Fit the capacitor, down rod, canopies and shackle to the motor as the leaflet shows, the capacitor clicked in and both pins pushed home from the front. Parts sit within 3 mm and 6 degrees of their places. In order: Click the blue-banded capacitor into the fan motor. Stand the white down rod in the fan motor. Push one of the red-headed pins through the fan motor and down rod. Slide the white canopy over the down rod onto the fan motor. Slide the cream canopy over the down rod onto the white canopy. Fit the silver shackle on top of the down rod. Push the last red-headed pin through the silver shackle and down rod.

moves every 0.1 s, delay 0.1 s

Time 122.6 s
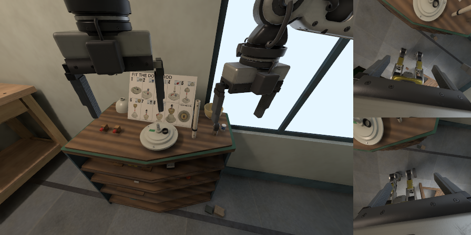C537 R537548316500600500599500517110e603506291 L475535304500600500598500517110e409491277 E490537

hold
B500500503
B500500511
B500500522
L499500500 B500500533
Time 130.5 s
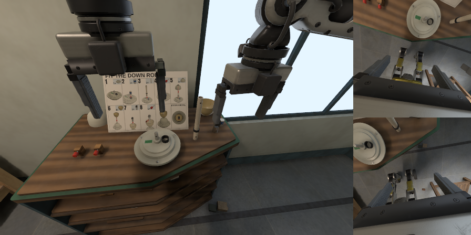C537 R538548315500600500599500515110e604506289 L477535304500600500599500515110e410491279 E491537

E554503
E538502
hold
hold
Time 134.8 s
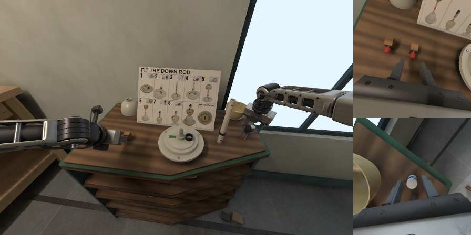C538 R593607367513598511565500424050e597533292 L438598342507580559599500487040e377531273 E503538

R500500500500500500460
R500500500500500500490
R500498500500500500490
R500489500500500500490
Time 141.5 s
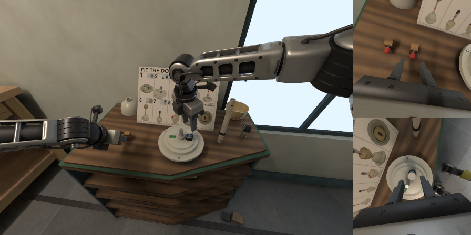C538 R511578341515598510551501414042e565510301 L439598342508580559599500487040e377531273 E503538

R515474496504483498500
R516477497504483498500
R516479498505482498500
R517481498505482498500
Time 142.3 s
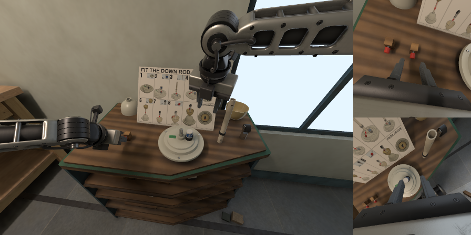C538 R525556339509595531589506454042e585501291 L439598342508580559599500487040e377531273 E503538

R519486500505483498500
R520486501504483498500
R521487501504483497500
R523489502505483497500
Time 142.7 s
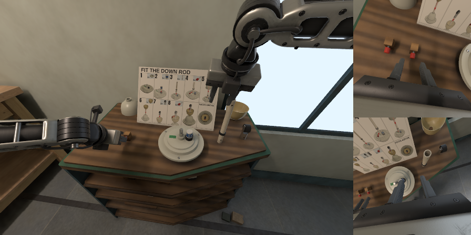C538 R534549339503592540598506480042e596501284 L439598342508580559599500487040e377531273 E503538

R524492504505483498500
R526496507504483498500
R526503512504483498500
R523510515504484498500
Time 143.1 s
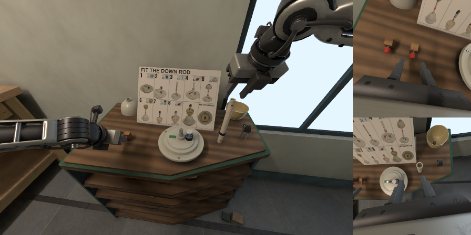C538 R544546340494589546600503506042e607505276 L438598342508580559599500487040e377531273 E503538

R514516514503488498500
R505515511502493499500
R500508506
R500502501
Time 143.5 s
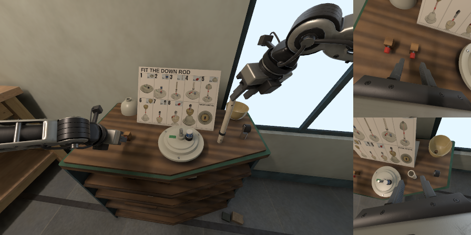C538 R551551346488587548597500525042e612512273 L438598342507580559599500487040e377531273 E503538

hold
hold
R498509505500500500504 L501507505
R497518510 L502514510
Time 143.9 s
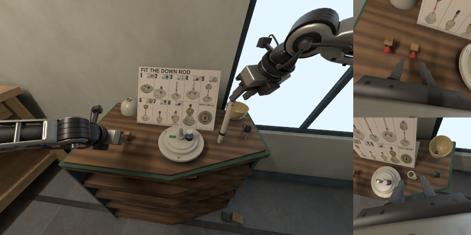C538 R551552347487587549597500525042e612512273 L439598342507580559599500487040e377531273 E503538

R497521512e495503508 L501516512
R498519510 L501514511
R498515508 L501512509
R498513507 L501510507500500499500
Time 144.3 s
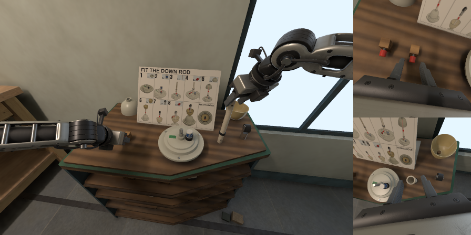C538 R550560351487587548597500525046e610514276 L439604347507580559599500487040e379533278 E503538

R498508505 L500505504
L500501501
hold
hold
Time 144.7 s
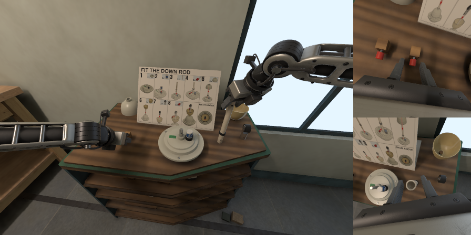C538 R549564353487587548597500525046e609515278 L439607349508580559599500487040e380534279 E503538

R501499500500500500460 L500500500500500500460
R500499500500500500460
R500500500500501500475
hold
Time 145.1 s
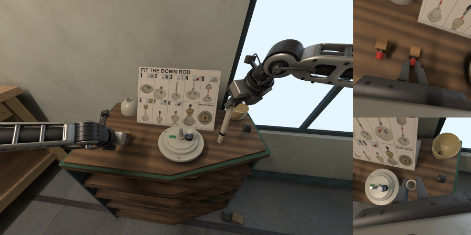C538 R549564353488587548597500525020e609515278 L439607349508580559599500487014e380534279 E503538

R500498500 L500500498
R500488500 L499500490
R499476499 L497501480
R496467499 L496501474
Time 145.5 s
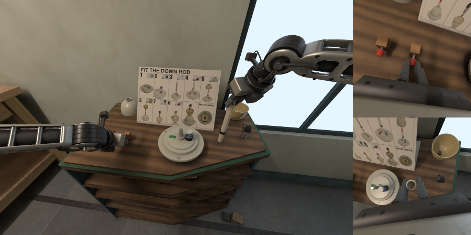C538 R549560353488587548597500524021e609515277 L439607346508580559599500487014e379534278 E503538

R492463499 L498500474
R484459497 L504494474500500497500
R475456495e482476506 L512488474499500494500
R468457495e477474508 L526482478498500491500
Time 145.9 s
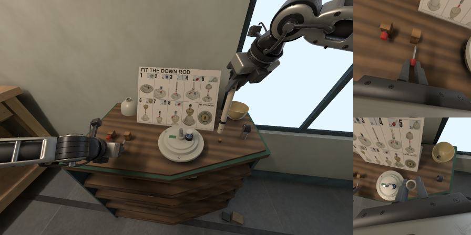C538 R545546352488587548597500524021e606508279 L439606336509580559599498487014e375535270 E503538

R463461494e473476510 L538478483498500489500
R460466494500499500500e470477511 L545479488497500487500
R456470493e467479511 L548482492497501486500
R452479492e465482511 L551485495497501485500
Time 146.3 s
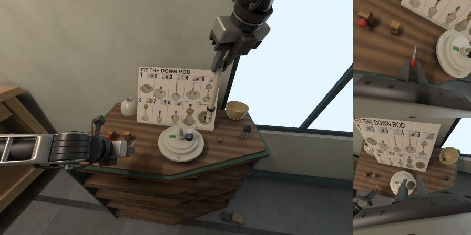C538 R529529350488587548597500525021e594497283 L454597328522579557597481488014e376534273 E503538

R451489491e464486510 L552487497497500485500
R456503493e468492510 L552490499497500485500e523503530
R463516494e475498510 L552492500498501485500e525506529
R477523496 L551494501498501487500e527510528
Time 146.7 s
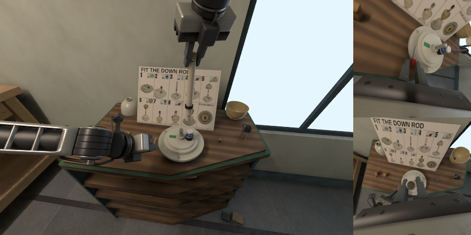C538 R507525346488587548597500525021e578491288 L480591326542574552590457489014e386534286 E503538

R491522498 L548495501498500488500e530512526
R498512499 L540497501499500491500
R500503499 L529498500499500494500
L515499500
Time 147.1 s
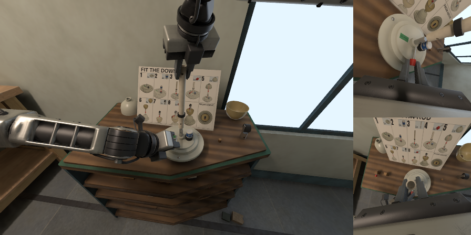C538 R502532345488587548597500525021e575493290 L499589326553568550582443490014e398538297 E503538

hold
hold
hold
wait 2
R501501500
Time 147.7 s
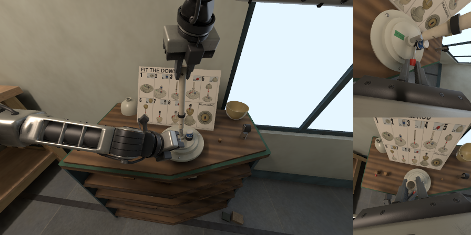C538 R502532345488587548597500525021e575493290 L502589326554567550581442490014e401540299 E503538

R501502500
R501503500
R501502500
R500503500
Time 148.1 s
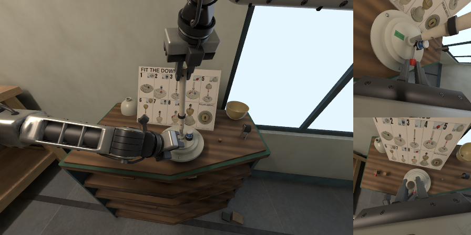C538 R503533345488587548597500525021e575493291 L501589326554567550581442490014e401540299 E503538

R500504500
R500505500
R500505500
R500505500
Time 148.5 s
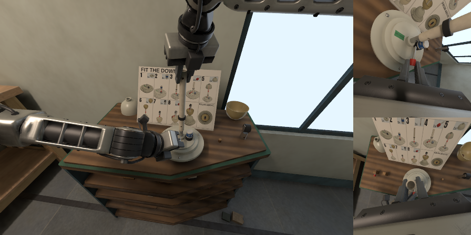C538 R503536345488587548597500525021e576494291 L501589326554567550581442490014e401540299 E503538

R500504499
R500504499
R500505500
R500505500
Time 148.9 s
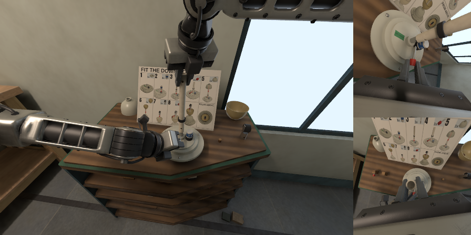C538 R503538345488587548597500525021e576495291 L501589326554567550581442490014e401540299 E503538

R500504500
R500504500
R500505500
R501505500
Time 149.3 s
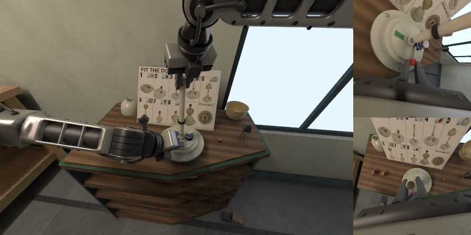C538 R503541346488587548597500525021e576496292 L501589326554567550581442490014e401540299 E503538

R500505499
R500505499
R500505500
R500504500
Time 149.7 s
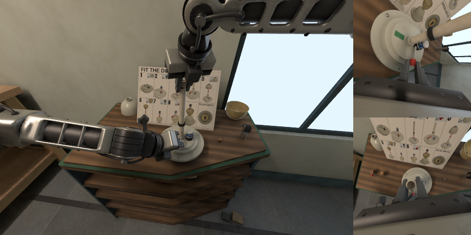C538 R503543345488587548597500525021e577497292 L501589326554567550581442490014e401540299 E503538

R500504500
hold
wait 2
L500500501
L501500503
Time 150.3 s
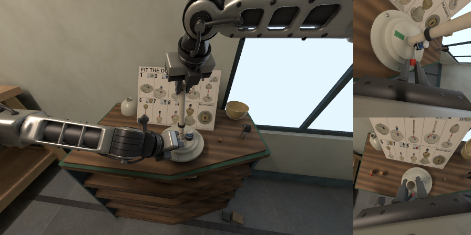C538 R503545346488587548597500525021e577497293 L501589326554567550581442490014e401540299 E503538

L502499505
L502499505501499500500
L501500505
L500500505
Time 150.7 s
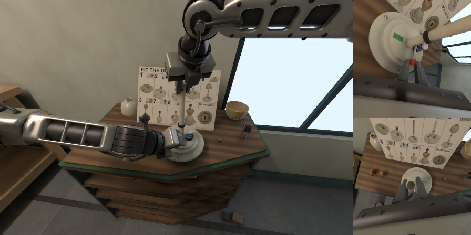C538 R503545346488587548597500525021e577497293 L502589328554567551581442490014e401540300 E503538

L500500505
L500500505
L501500505
L501499506
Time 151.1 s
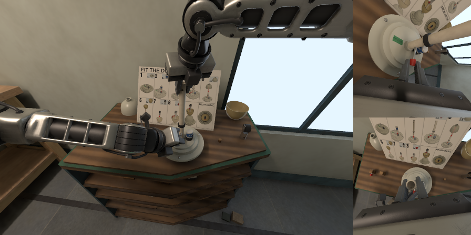C538 R503545346488587548597500525021e577497293 L502589330554567551581442491014e402540300 E503538

L501499508
L501500510
L501500510
L501500509
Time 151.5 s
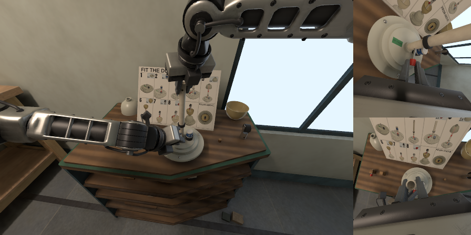C538 R503545346487587549597500525021e577497293 L503589332554567551581442491014e402539301 E503538

L501500509
L501500509
L501500510
L501500510
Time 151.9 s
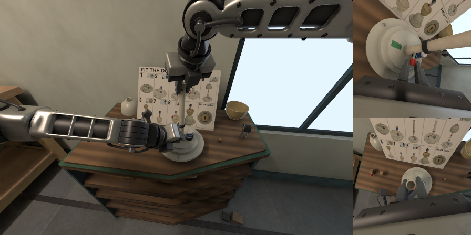C538 R503545346488587548597500525021e577497293 L503589334554567551581442491014e402539301 E503538

L501500509
L501500509
L501500509
L501500510
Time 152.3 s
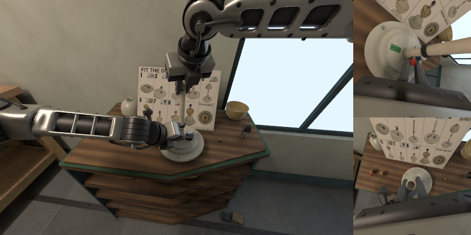C538 R503545346488587548597500525021e577497293 L503589337554567551581442491014e403539301 E503538

L501500510
L501500509
L501500508
hold
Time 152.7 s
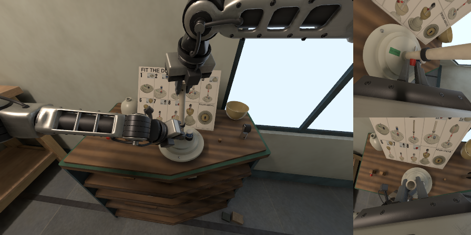C538 R503545346488587549597500525021e577497293 L503589339554567550581442491014e404538302 E503538

L500500506
L500500505
L500500503
L500500501
R501500500500500500500
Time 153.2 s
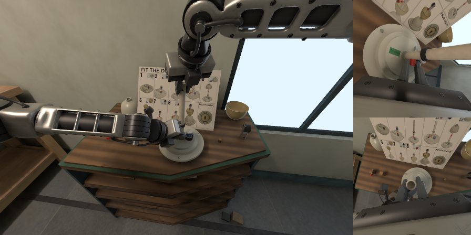C538 R503545346487587549597500525021e577497293 L503589339554567550581442491014e403538302 E503538

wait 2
R500500500
hold
R500501500500500500519 L500500501500500500534
hold
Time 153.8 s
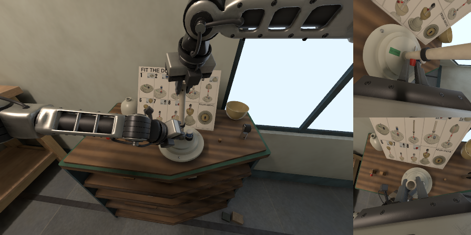C538 R503545346487586549597500525021e577497293 L503589338554567551581442491014e403539301 E503538

L500500500
hold
R501494496 L496496496
R502484491 L490488491
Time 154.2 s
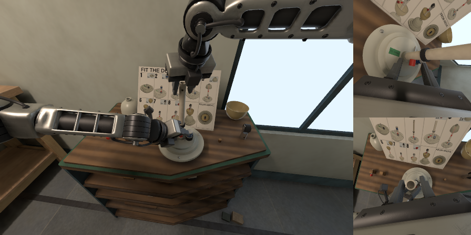C538 R503545346487586549597500525040e577497293 L503589339554567551581442491048e403538301 E503538

R505475486 L485481487e484485490
R508472485501501500500 L481479486501499501500
R518474488501502500500 L473479492502498503500
R532481493501502501500e527495482 L464480504503498505500
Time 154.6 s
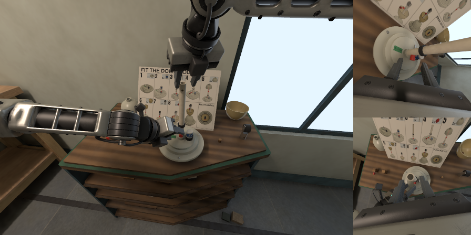C538 R505535340487586549597500525040e580493289 L497582334553567552581443491048e397534297 E503538

R544490500502503501500 L458485516503497507500
R550500507502504501500 L457490525504496508500
R551508513502504502500 L457493531505496508500
R550514516503504502500 L458495534505496508500
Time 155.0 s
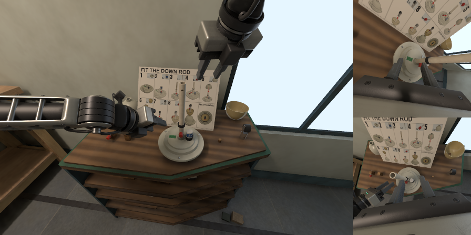C538 R520530339488585552598501521040e594495281 L482575338546569557586450492048e387528287 E503538

R549518517503505501500 L459497536505496509500e493494490
R547520519503505502500 L460499537505495510500
R545522520504505502500e523520484 L461500538506495510500
R544523522504505502500e519518485 L462502539506495510500
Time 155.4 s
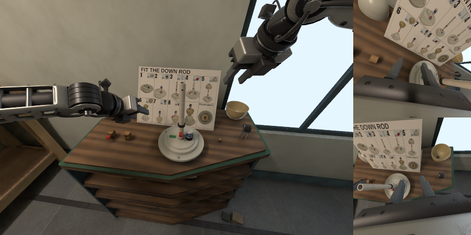C538 R544538347489582557599503514040e608505274 L461573355531569565593464494048e383526283 E503538

R543524522504505502500 L463503541506495510500
R542527523504505502500 L465503542506495510500
R540528524503505502500 L467504542505495509500
R538528525503505502500 L468505542505495509500
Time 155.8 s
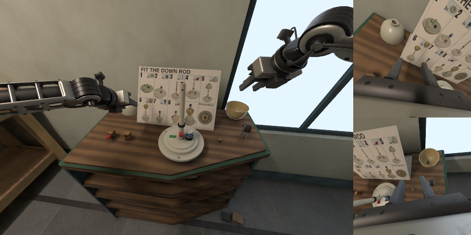C538 R564549357491578562600506507040e615513268 L445574373516566573598479498048e384526284 E503538

R537529526504505502500 L471507543506495509500
R536531526504505502500 L473509544505496509500e518502519
R534532527503505501500 L478511545504497508500
R532532528503504501500 L484514545504497506500
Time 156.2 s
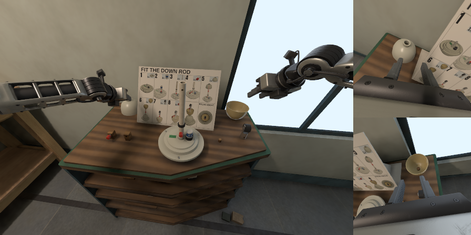C538 R579560367493575566600509500040e618521268 L433577390503562578599491504048e391527292 E503538

R529533529503504502500 L490516538504497505500
R526534530503504502500 L496514528503498503500
R518530528502503501500 L500510517
R509524523502502500500 L501505507
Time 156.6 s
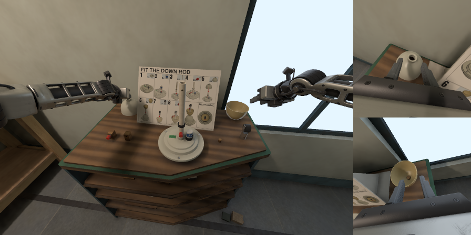C538 R594577381496571570599512494040e615528274 L426584409494557582600500508048e402532301 E503538

R502514515e490504512
R500505506
hold
hold
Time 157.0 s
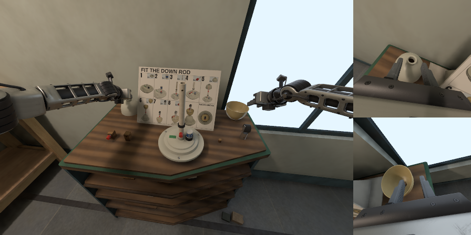C538 R597584388497570571599512492040e611531279 L426585411494557582600500508048e404533302 E503538

hold
hold
R498507507 L499506507
R497514513 L499512515500500501500
R497516515500500501500 L499514517
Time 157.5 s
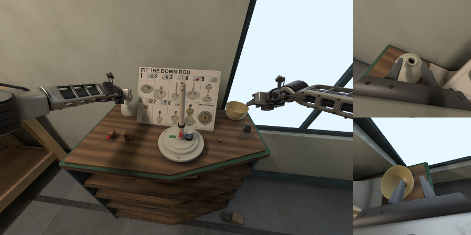C538 R596587390497570571599512492040e610531281 L426587414494557582600500508048e405534303 E503538

R499513514 L499511516
R499511512 L499509513
R499510510 L499508511
R500506505 L499505507
